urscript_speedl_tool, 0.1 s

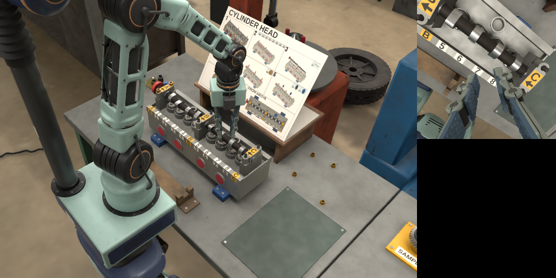R 55 873 901, 0 100 0, 100 0 9, 26. Base. Camera 1120, 0 71 70, 100 0 0

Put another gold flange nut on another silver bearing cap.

speedl(in_tool([0.000, 0.000, 0.000, 0.00, 0.00, 0.00]), a=5)
rq_move(207)
set_base([0.000, -0.068, 0.00])
